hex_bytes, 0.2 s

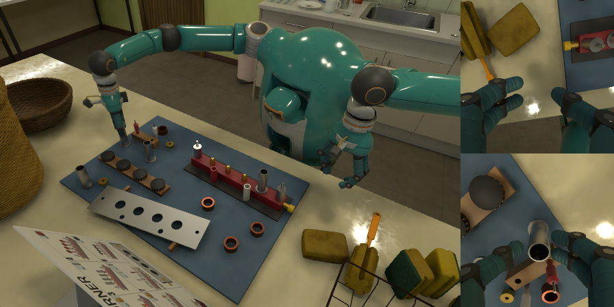R -356 603 776, 0 100 0, -39 0 92, 31, tips 0 -25 145, 12 24 147, -12 24 146. L 266 493 474, 0 100 0, -69 0 73, 32, tips 0 25 145, 12 -24 147, -12 -24 147. Base. Camera 683, 2 67 74, 100 -2 0

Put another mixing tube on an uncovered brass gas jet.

800800800800800800EBC8008398008007BD8018007CA801800800800800800800BEB800800800800800800800800800800800800
